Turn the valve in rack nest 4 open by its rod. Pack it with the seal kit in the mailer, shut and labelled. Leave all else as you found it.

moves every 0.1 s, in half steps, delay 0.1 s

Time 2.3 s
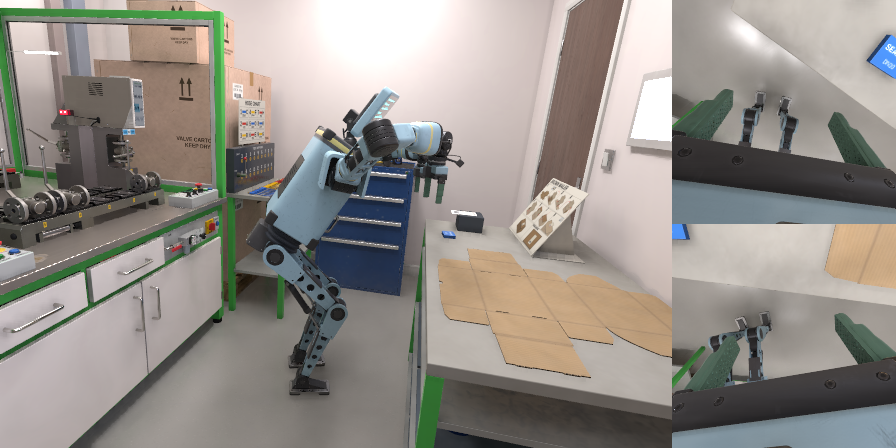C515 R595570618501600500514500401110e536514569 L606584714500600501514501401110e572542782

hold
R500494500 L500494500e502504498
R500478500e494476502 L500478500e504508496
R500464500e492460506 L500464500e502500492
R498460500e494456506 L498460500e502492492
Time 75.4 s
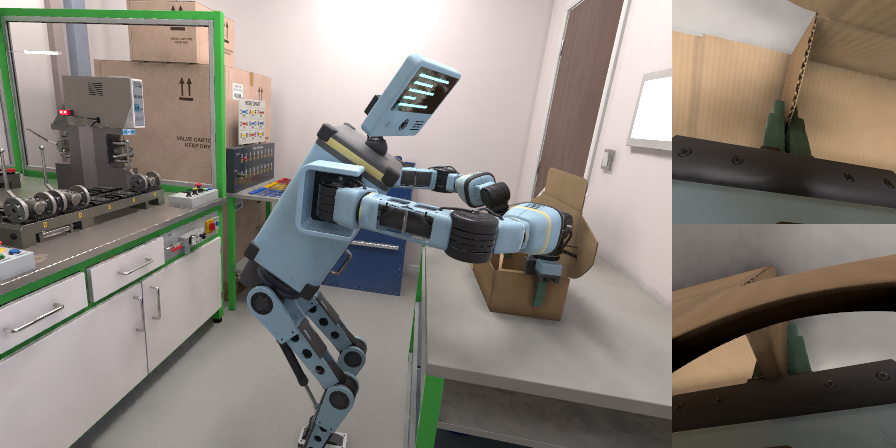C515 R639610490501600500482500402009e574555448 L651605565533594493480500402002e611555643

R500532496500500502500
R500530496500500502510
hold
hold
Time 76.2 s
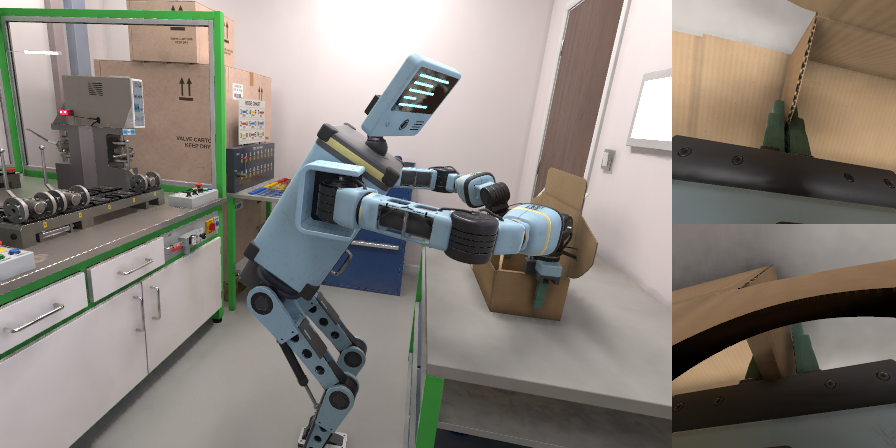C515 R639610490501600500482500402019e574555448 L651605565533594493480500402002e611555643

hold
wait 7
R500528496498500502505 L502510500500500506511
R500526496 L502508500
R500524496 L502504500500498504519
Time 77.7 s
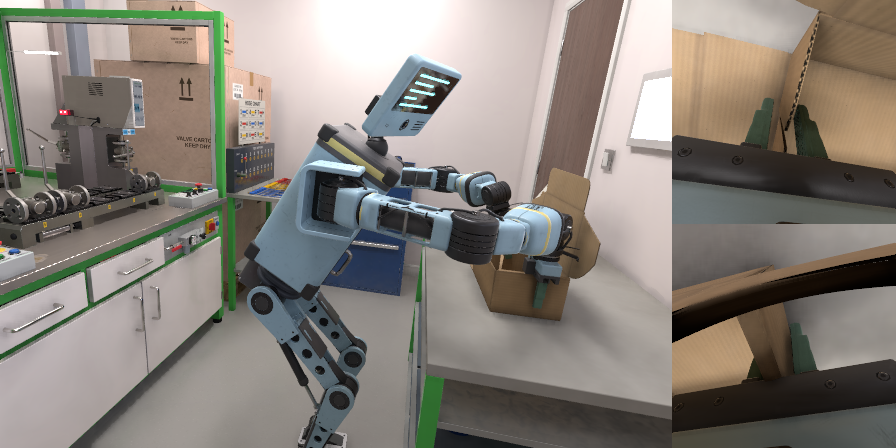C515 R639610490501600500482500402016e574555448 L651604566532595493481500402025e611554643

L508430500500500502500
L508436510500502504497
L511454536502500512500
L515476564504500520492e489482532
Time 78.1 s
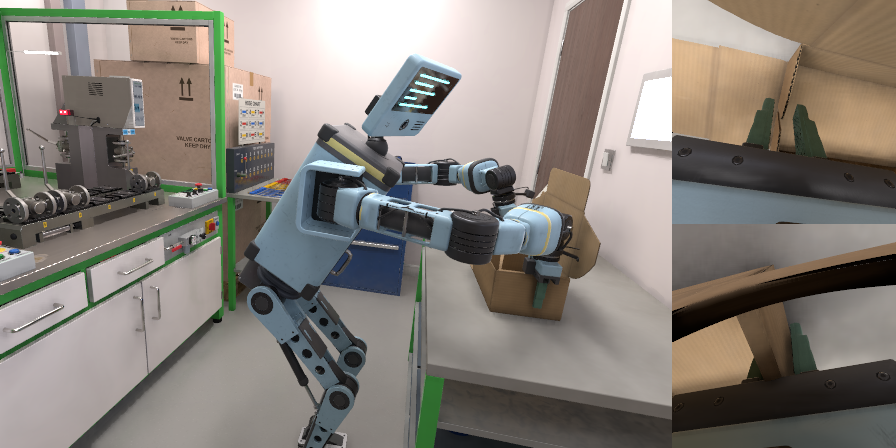C515 R639610490501600500482500402016e574555448 L652590566531595493480499402022e611547643

L517492584504500526500
L518500594506500528494
L518504598506498528500
L520508596506498526494
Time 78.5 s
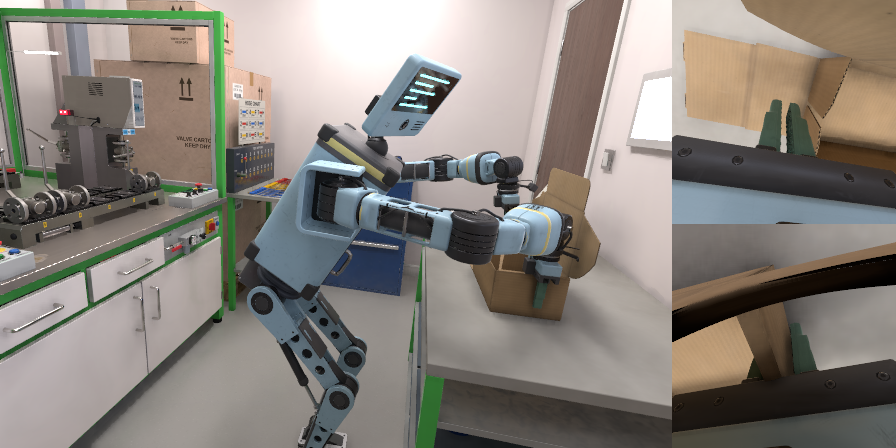C515 R639610490501600500482500402016e574555448 L655587583514599497481499402006e608545650

L522518594504500518500
L522528592502500508500e479504544
L524536592
R500520496 L524536590
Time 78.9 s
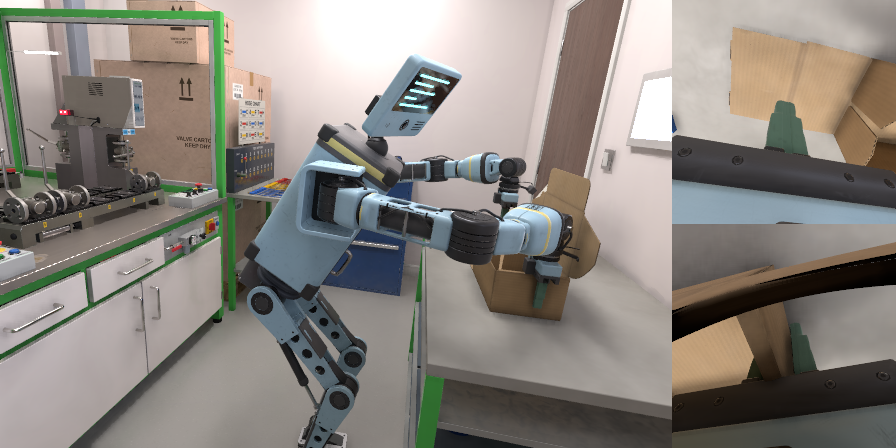C515 R639610490501600500482500402016e574555448 L658590604500600499481499402000e605547658

L524538590
L524538586
L519530570
L515522548
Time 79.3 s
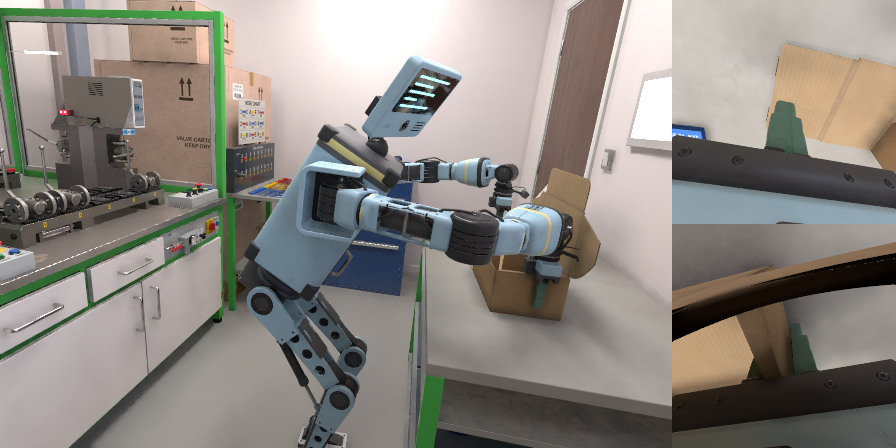C515 R639610490501600500482500402016e574556448 L663598624500600499481499402000e599550667

L508512524
hold
hold
L502502498500500502500
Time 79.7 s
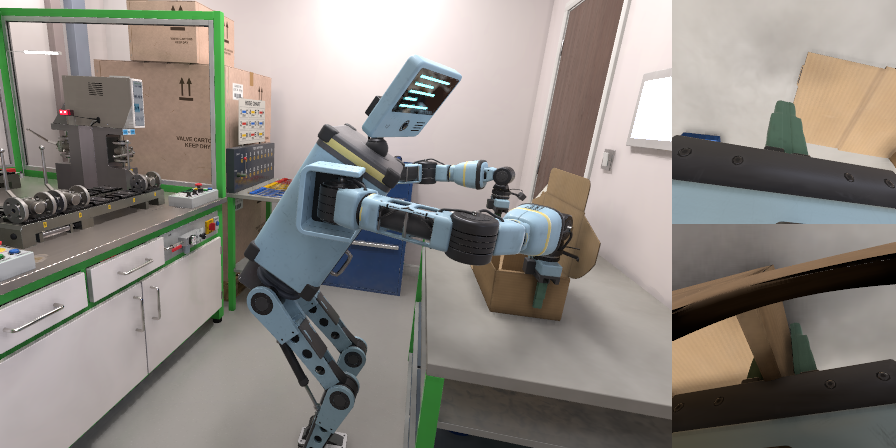C515 R639610490501600500482500402016e574556448 L664600631500600500481500402000e598552669

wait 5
L502502498
hold
hold
hold
L502512498
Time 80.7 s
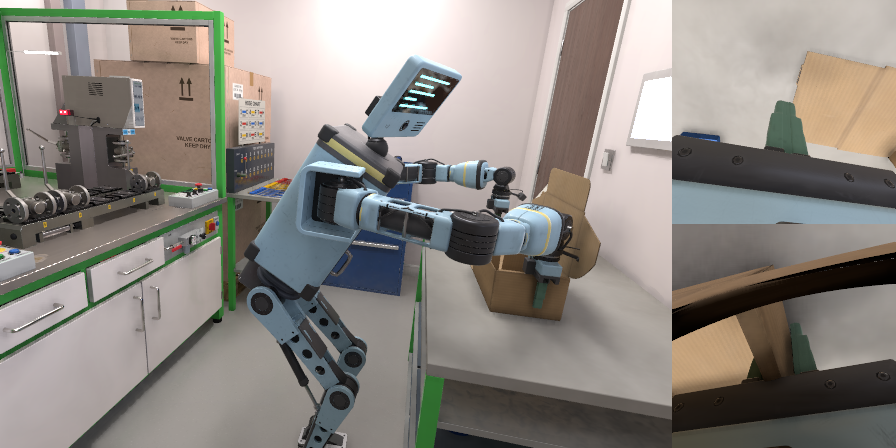C515 R639610490501600500482500402016e574556448 L664601630500600499481499402000e598552669

L500526498
L498546500e496510504
L498558500
L498558498500498500500
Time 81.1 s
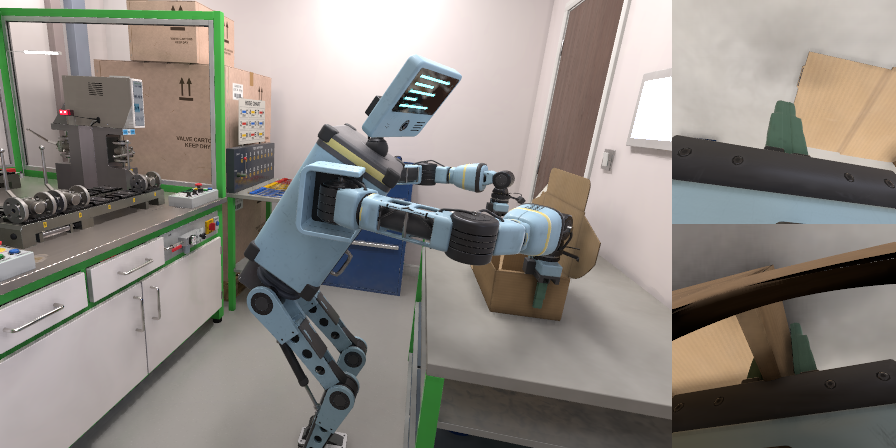C515 R639610490501600500482500402016e574555448 L664606630500600499481499402000e598553669

L498554498
L500542500
L500532500
L502522498
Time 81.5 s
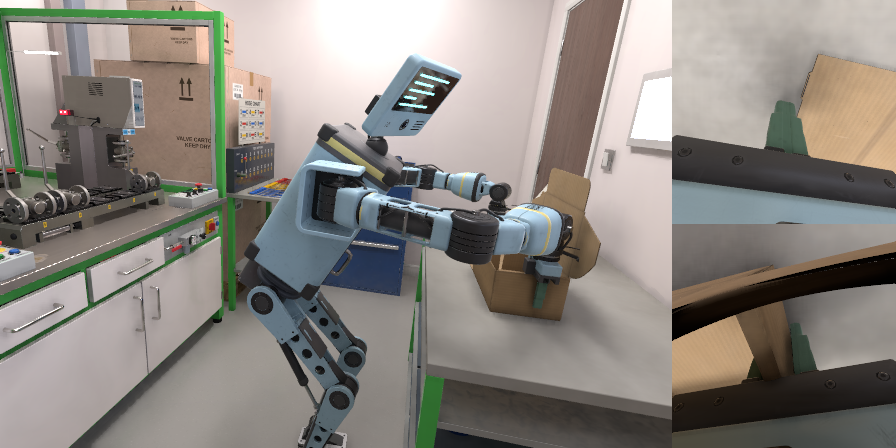C515 R639610490501600500482500402016e574555448 L663617630500600499482499402000e597557669

L502518498
L504512498
L502508500
hold
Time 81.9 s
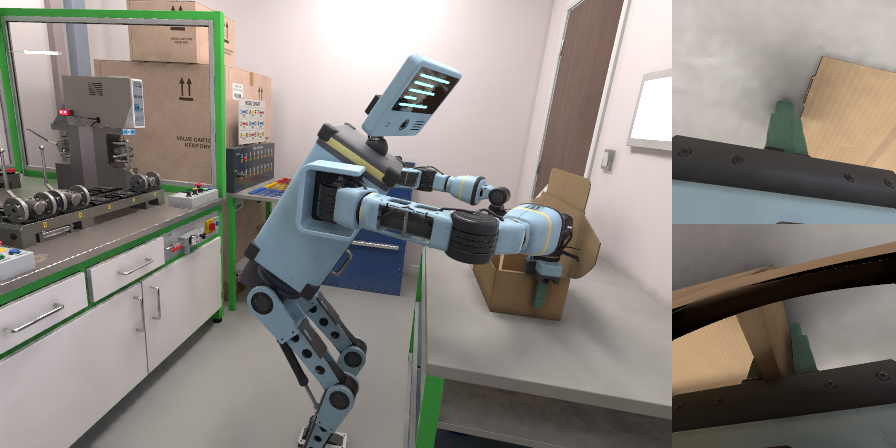C515 R639610490501600500482500402016e574555448 L663620630500600499482499402000e597559669

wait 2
L502506498
L502504494
L502504490
L500504482
L498504478
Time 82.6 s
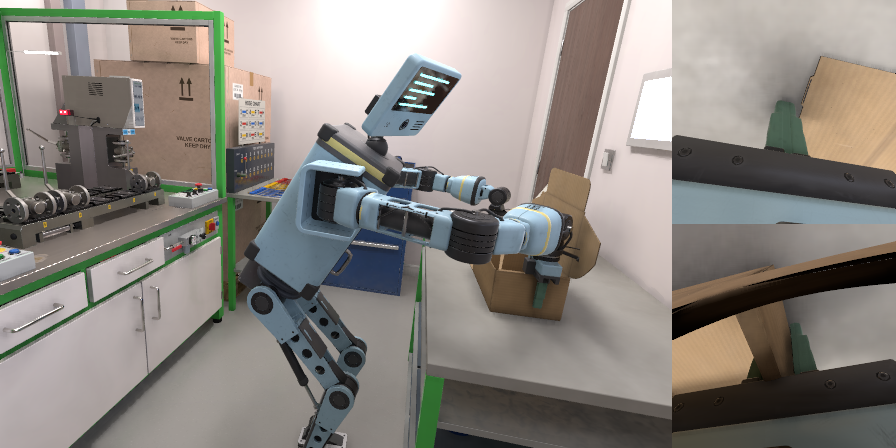C515 R639610490501600500482500402016e574555448 L663620630500600500482500402000e597559669

L498504478
L500504482
L500504484
L500502484
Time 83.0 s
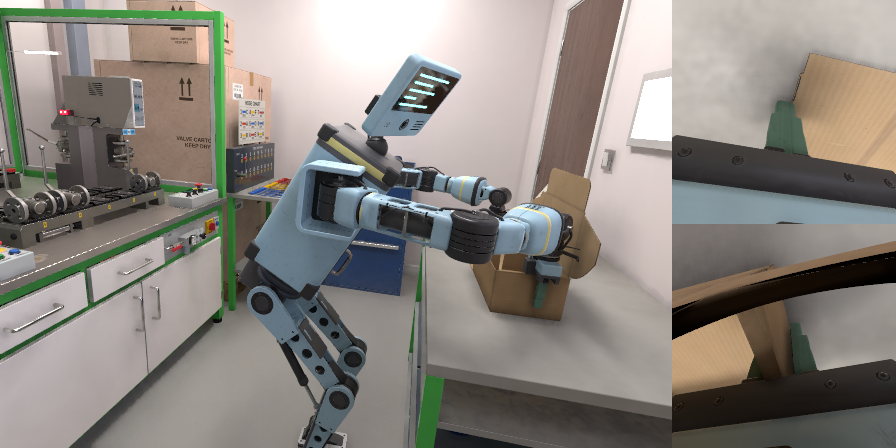C515 R639610490501600500482500402016e574555448 L662620627500600500483500402000e598559668

hold
L500498486
L500494488
L502488488
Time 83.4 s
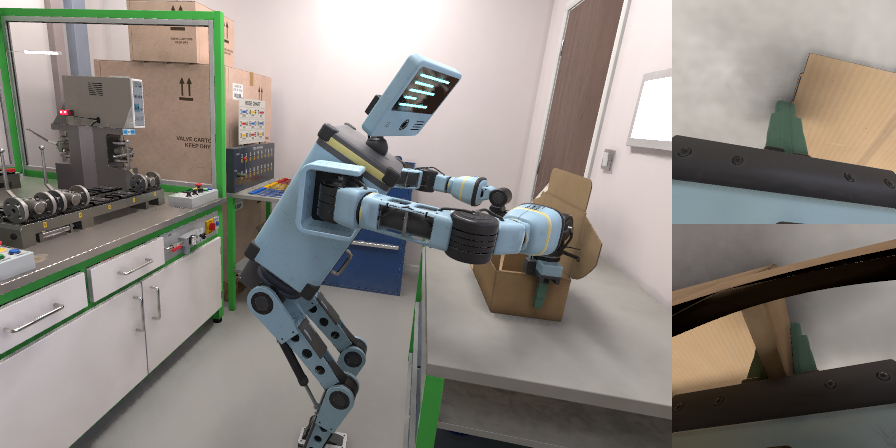C515 R639610490501600500482500402016e574555448 L662620626500600501483501402000e598559668

L502484488
L500482488
L500478488
L500474486e504484498
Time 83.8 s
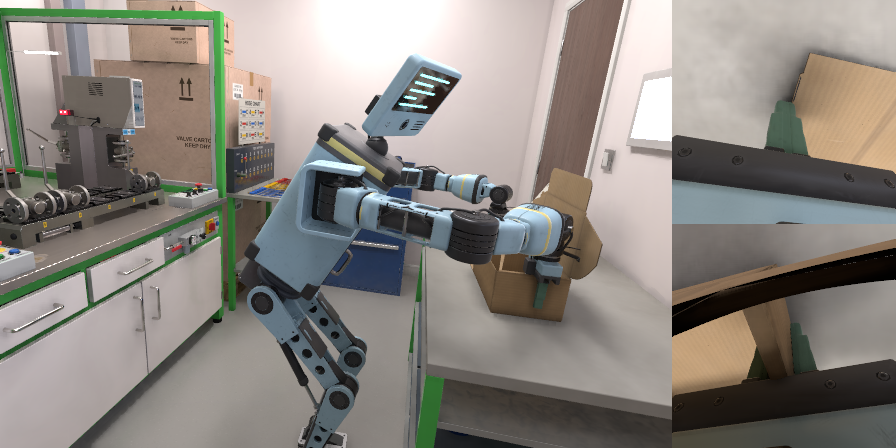C515 R639610490501600500482500402016e574555448 L662617626500600500482500402000e598558668

L500470484
L500464480
L498458476
L495456468
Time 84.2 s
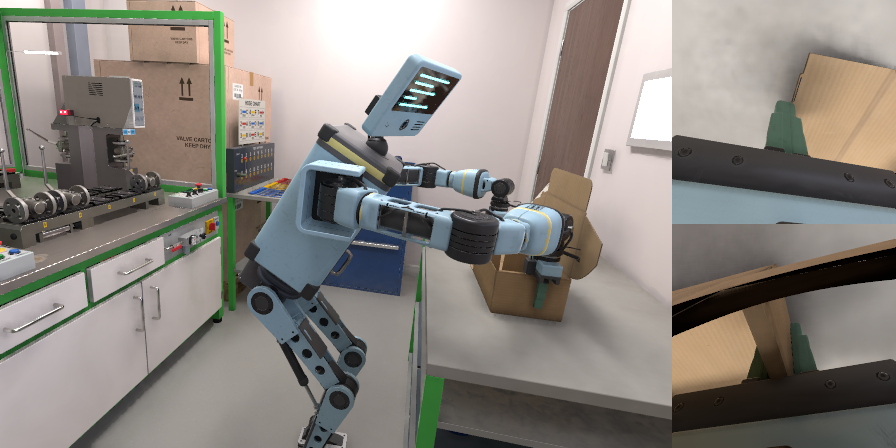C515 R639610490501600500482500402017e574555448 L662610624500600501483501402000e599555668

L495456462
L493460456
L493466448
L491476442
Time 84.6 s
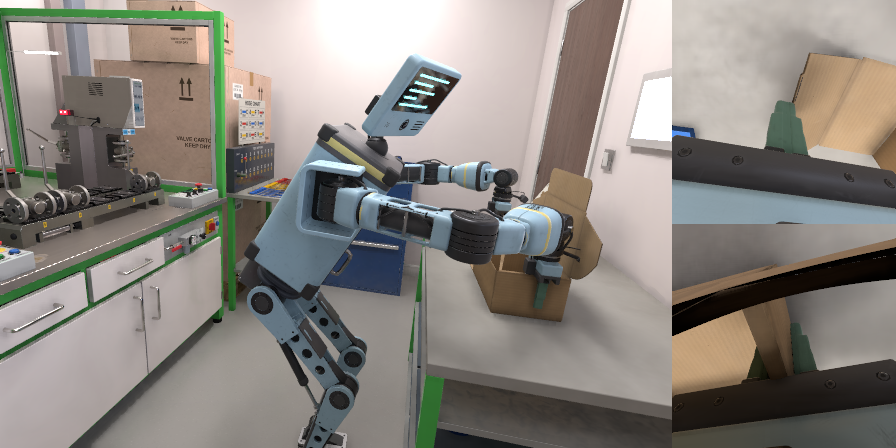C515 R639610490500600500482500402017e574555448 L661600618500600501483501401000e600552665

L489486434e518490472
R500520500500500502500 L489496432e519492468
L491494436e517496470
L491498438e517498468
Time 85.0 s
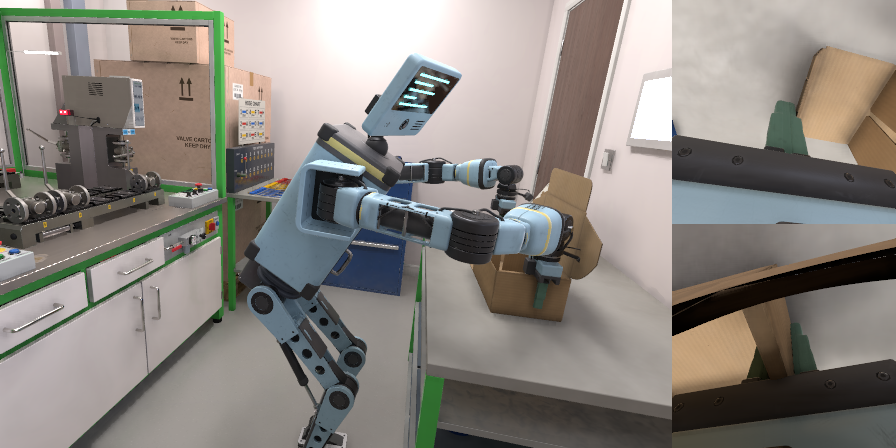C515 R639610490501600500482500402017e574555448 L658596605500600500482500402000e604549660

L491502440
L493504452
L495506466
L500504482
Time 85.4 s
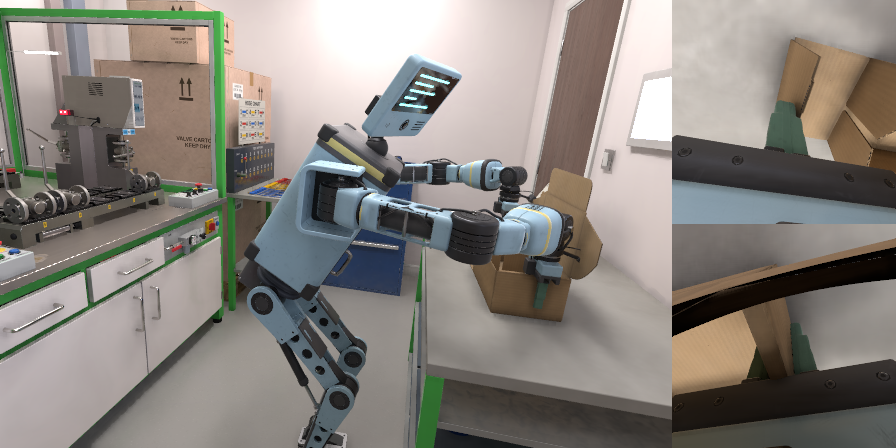C515 R639610490501600500482500402017e574555448 L656596594500600500482500402000e607549653

hold
hold
hold
hold
L502514498
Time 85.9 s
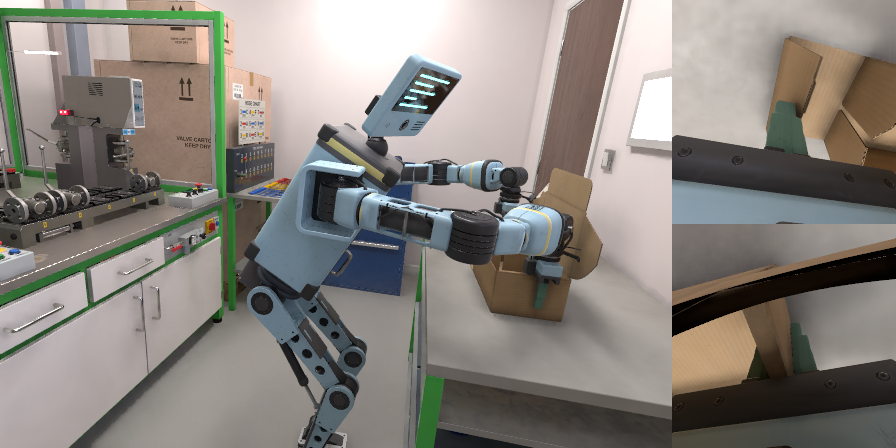C515 R639610490501600500482500402017e574555448 L656596592500600499482499402000e608550652

L502528498
L502542500
L504550502
L504554510
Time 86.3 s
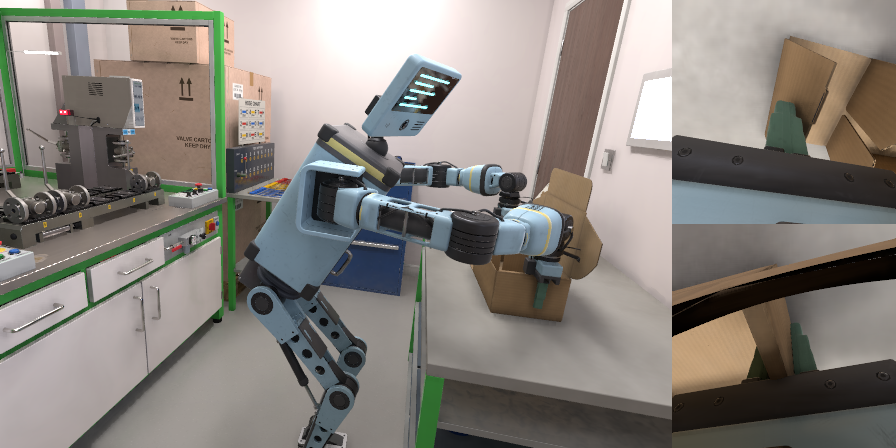C515 R639610490501600500482500402017e574555448 L656602592500600499482499402000e608552652

L504550514
L504532510
hold
L502494496
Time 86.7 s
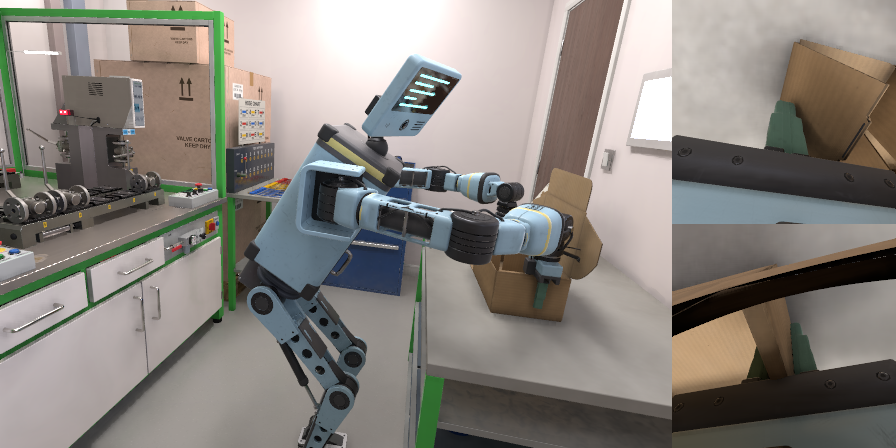C515 R639610490501600500482500402017e574555448 L656610595500600499482499402000e607556654

L502482492e504484494
L500470484
L500466480
L498462476
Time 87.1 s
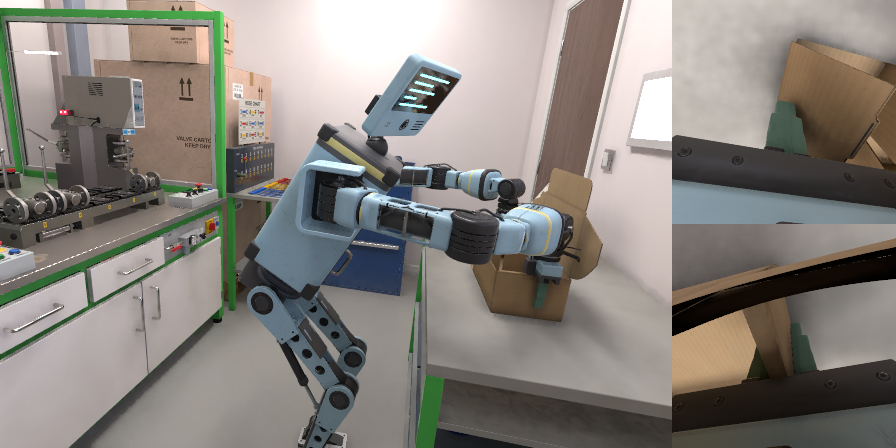C515 R639610490501600500482500402017e574555448 L656606593500600500482500402000e607554653

L498462476500500500510
L498462474
L498464474500500500522
L498466474
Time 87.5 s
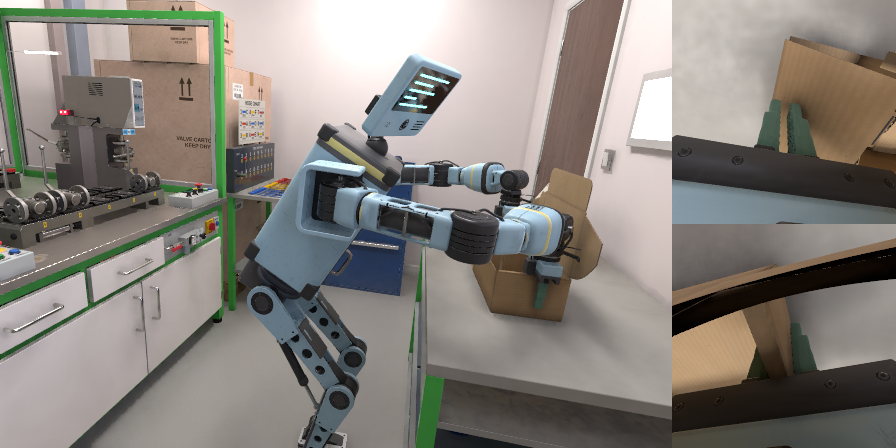C515 R639610490501600500482500402017e574555448 L655597588500600500482500402017e609551650

L498468472500500500523
L497472468
L497478466500500502524
L495484464
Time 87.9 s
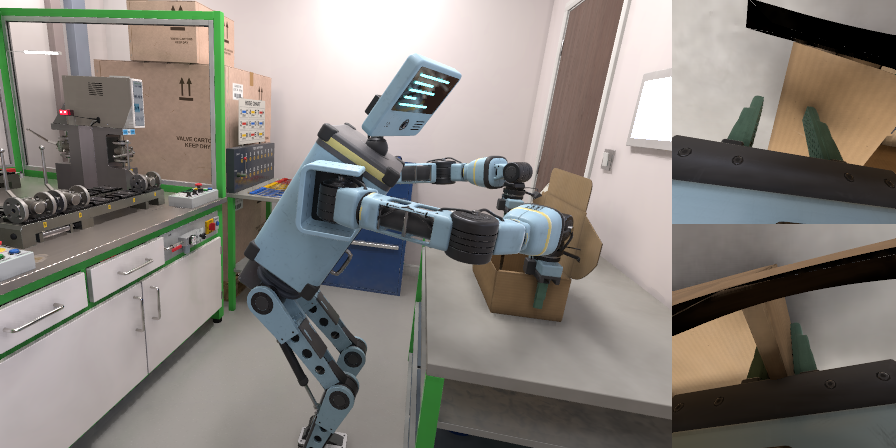C515 R639610490501600500482500402017e574555448 L654590582500600500482500402053e610547645

L495488460500500500509e508486472
L495494456
L493500454
L495506456
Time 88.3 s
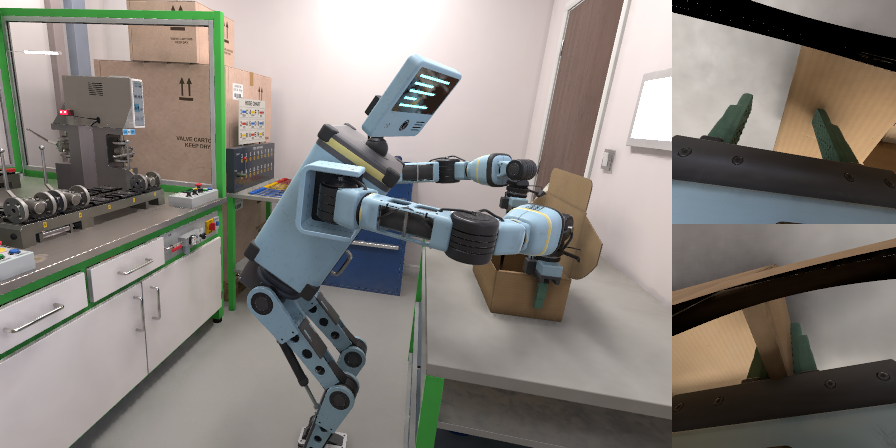C515 R639610490501600500482500402017e574555448 L652588574500600500482500402069e612545639

L495510458
L495514464
L497518470500500500494
L498524476
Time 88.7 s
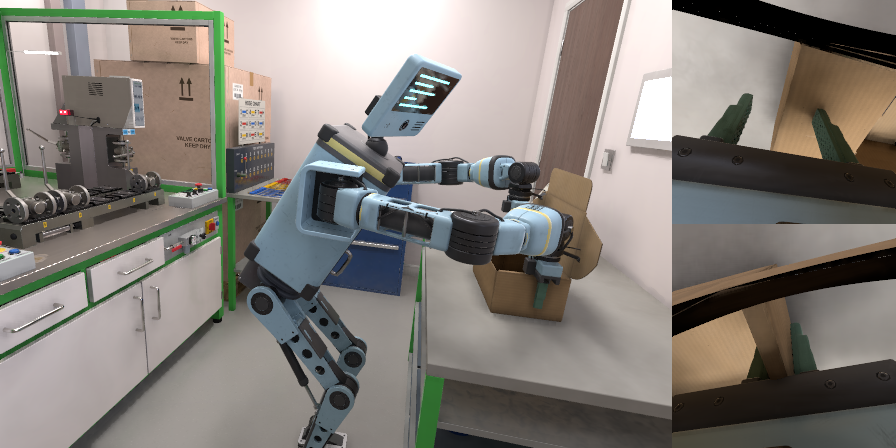C515 R639610490501600500482500402017e574555448 L651589565500600500482500402069e613546632

L500528480500500500496
L500530484
L500528488
L500528490
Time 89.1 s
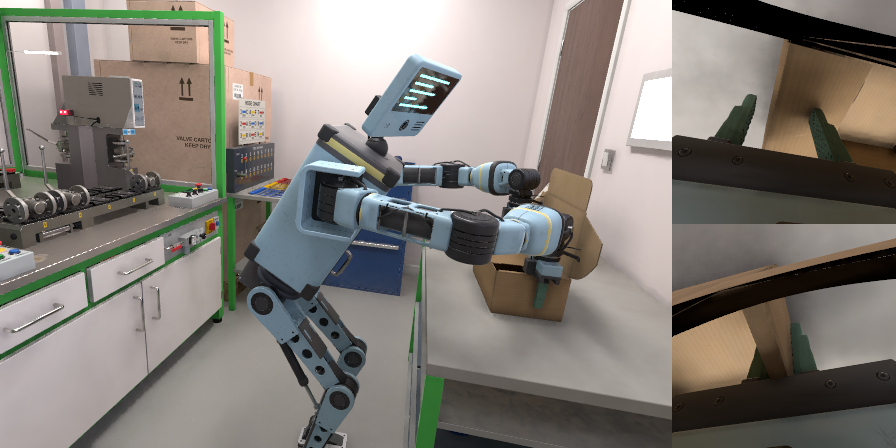C515 R639610490501600500482500402017e574555448 L650594561500600499482499402061e614548629

L502530492
L502530496
L502530498500500500494e500506500
L502530502
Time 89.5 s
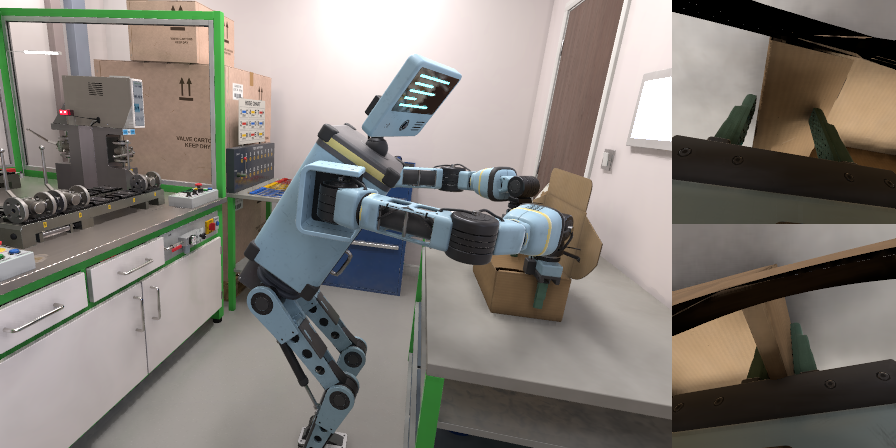C515 R639610490501600500482500402017e574555448 L650600560500600499482499402062e614551628

L504528506502500500490
L504524510
L506520510500500500489
L506518512
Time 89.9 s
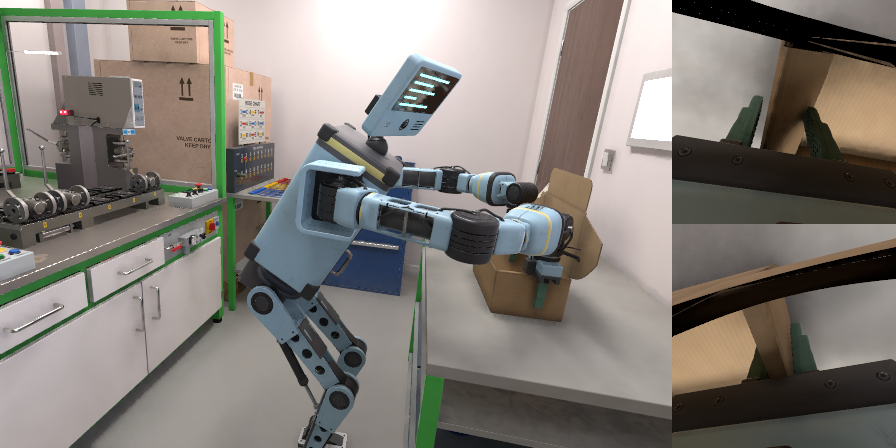C515 R639610490501600500482500402017e574555448 L650605561500600499482500402042e614553629

L506516516500500500489
L506518516
L506518516502500502490
L506520514
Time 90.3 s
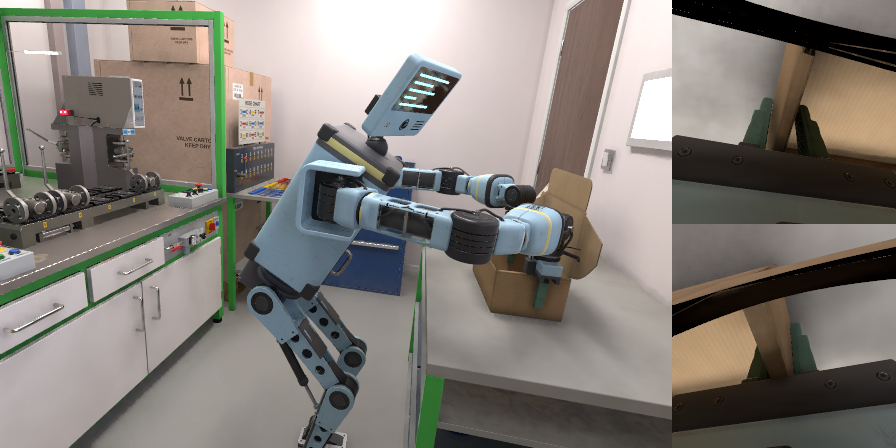C515 R639610490501600500482500402017e574555448 L650608563500600498482498402021e614554631

L506520512504500500488
L504516510
hold
hold
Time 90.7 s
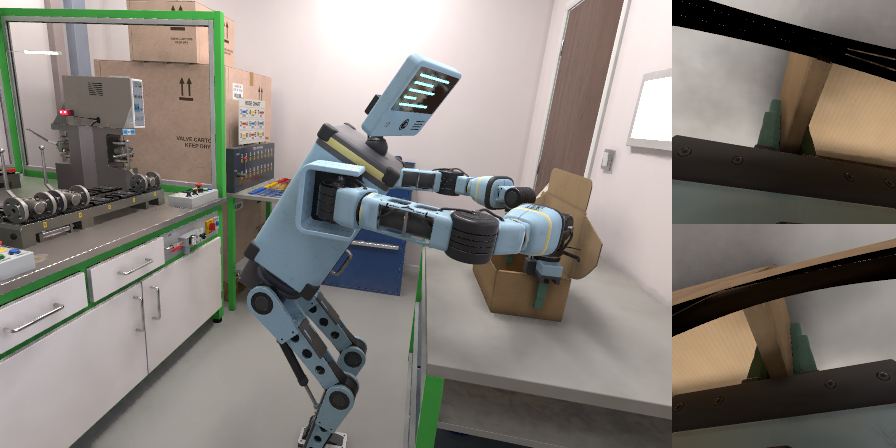C515 R639610490501600500482500402016e574555448 L651609564500600500482500402009e613555632

L504512506500500500497
hold
hold
L504512506
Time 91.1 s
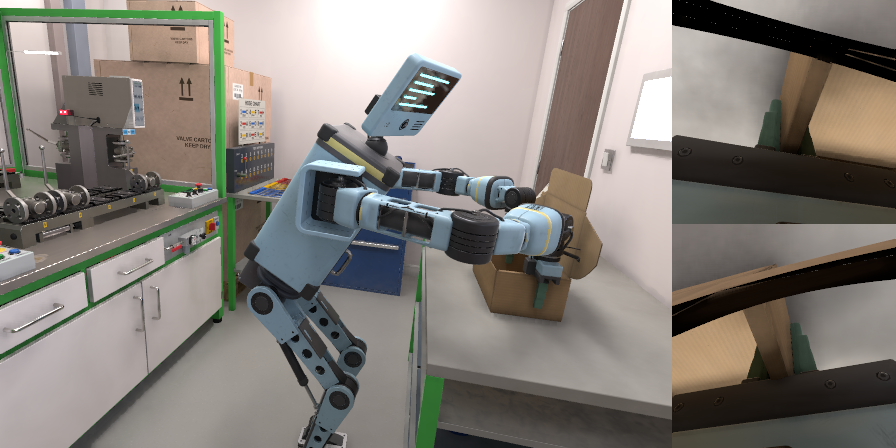C515 R639610490501600500482500402016e574555448 L651609564500600500482500402009e614555631

hold
hold
L504516506
L504520506
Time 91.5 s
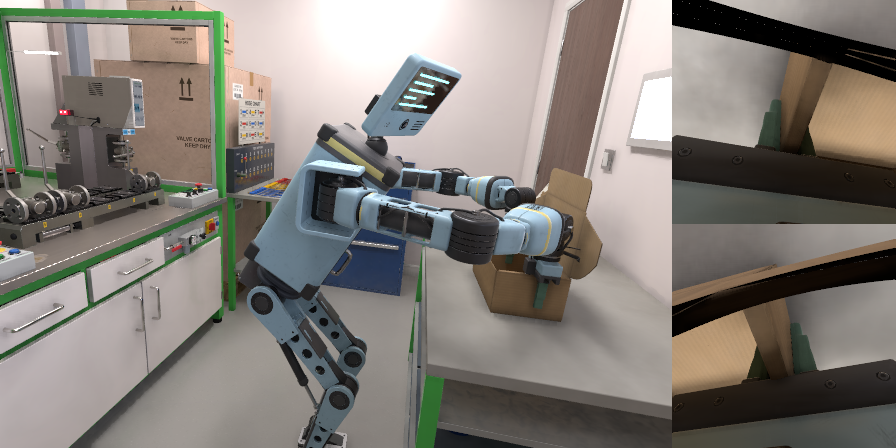C515 R639610490501600500482500402016e574555448 L651609564500600500482500402009e614555631

L504528506
L504534506
L504540506
L504546506
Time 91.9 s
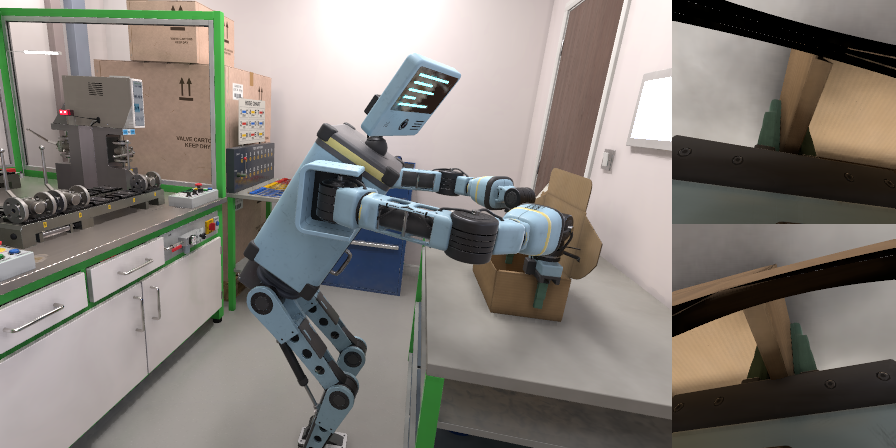C515 R639610490500600500482500402016e574555448 L651609564501600500482500402009e614555631

L504542506
L502538506
L502538506
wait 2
L502538506498500504503
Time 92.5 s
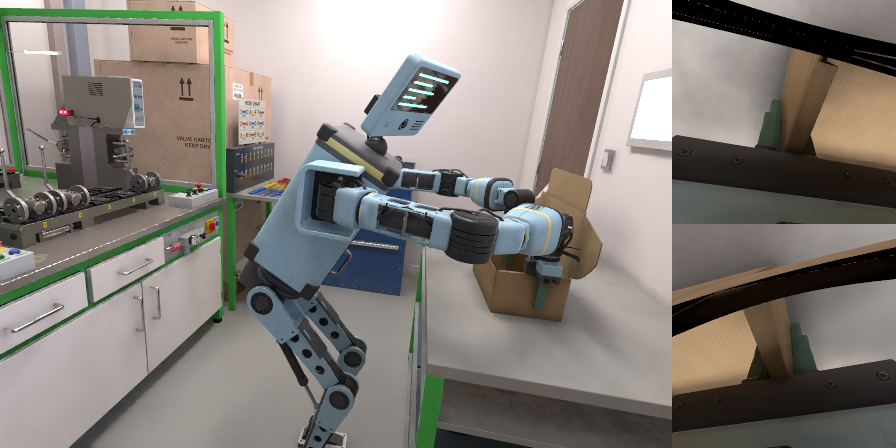C515 R639610490500600500482500402016e574555448 L651611564501600500482500402009e613556631

hold
hold
L504530506
hold
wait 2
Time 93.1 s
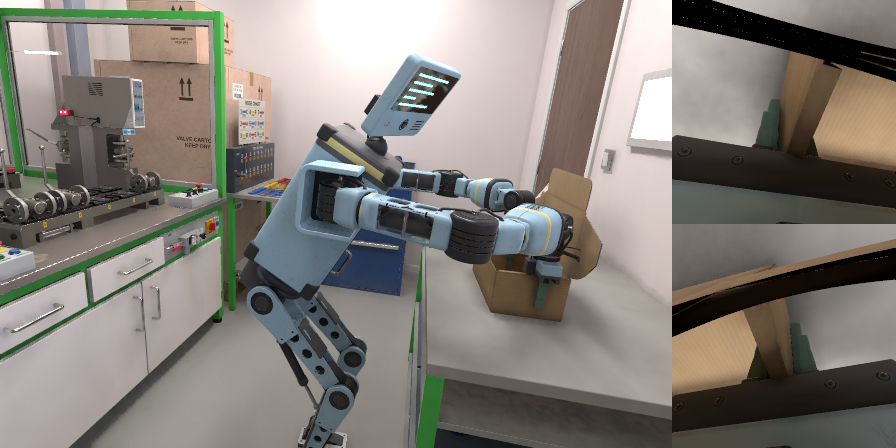C515 R639610490501600500482500402016e574555448 L651612564500600499482499402012e613557632

hold
L504530506
L504532504502500500503
L504532502
L504534500500500502494
L504534498
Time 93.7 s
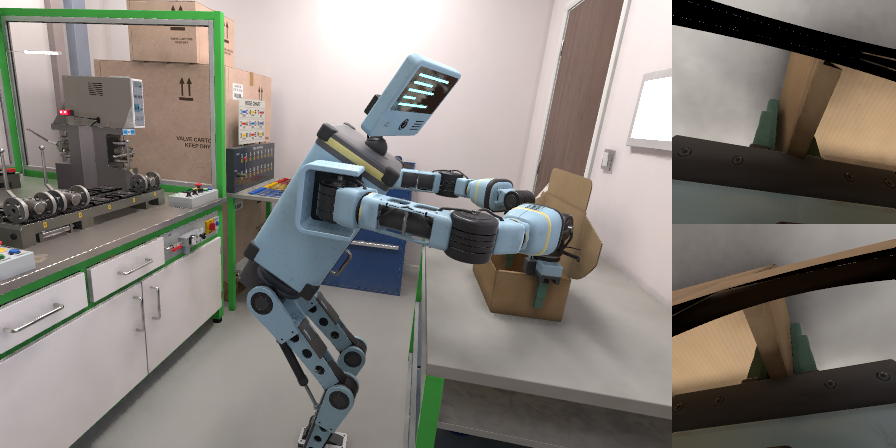C515 R639610490501600500482500402016e574555448 L651612564500600500482500402015e613557631

L506536498
hold
hold
L506536498502500500497
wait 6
L506534498
hold
L504528498
L504522498
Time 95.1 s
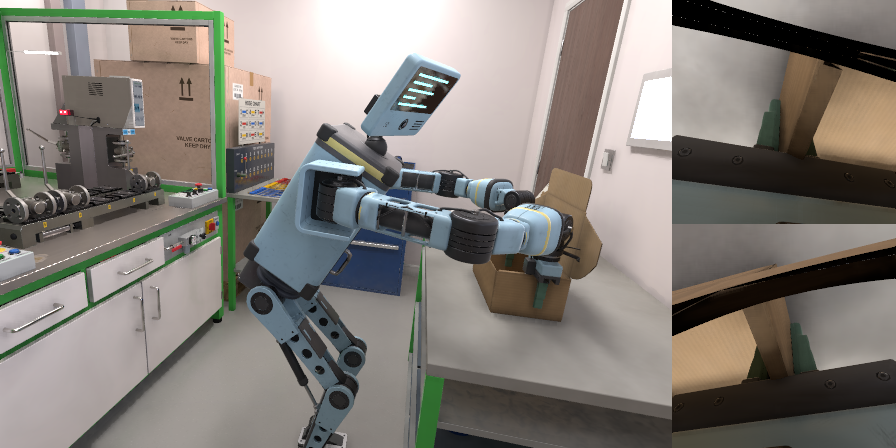C515 R639610490501600500482500402016e574555448 L651612564500600499482499402010e613557631

L504516498
L504512498
L504508498
hold
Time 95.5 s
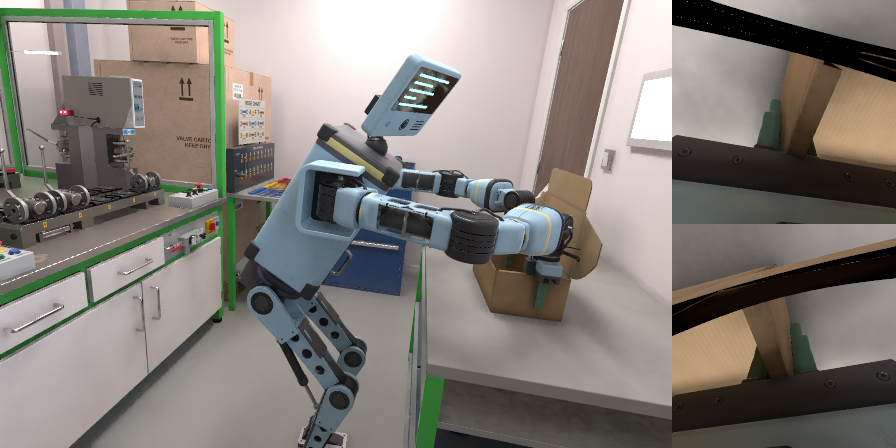C515 R639610490501600500482500402016e574555448 L651612564500600500482500402010e613557631

hold
L502512496
L502516498
L502520498
L502524498
L502528498
L502530500
L502532500
